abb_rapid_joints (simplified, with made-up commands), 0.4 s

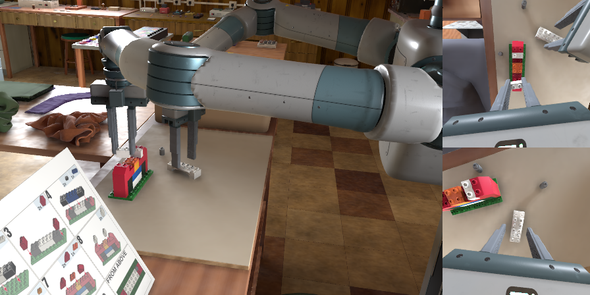R joints 99 20 -111 93 -82 71 89, 626 -62 56, 1 1 -100, -32 -95 -1, 58. L joints 95 15 -96 67 96 -88 -25, 733 78 130, 0 0 -100, -97 -24 0, 30. Torso joints 630. Base. Camera 254 974 580, 23 -89 -41, -96 -26 3
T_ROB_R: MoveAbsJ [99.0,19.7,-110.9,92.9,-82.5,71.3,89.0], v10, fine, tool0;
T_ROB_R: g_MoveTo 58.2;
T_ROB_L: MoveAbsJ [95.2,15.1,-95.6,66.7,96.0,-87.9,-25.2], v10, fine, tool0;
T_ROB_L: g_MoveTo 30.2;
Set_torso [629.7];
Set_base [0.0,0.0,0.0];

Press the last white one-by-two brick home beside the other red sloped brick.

T_ROB_L: MoveAbsJ [94.3,15.8,-95.2,68.3,95.1,-87.6,-32.8], v30, fine, tool0;
T_ROB_L: g_MoveTo 20.3;
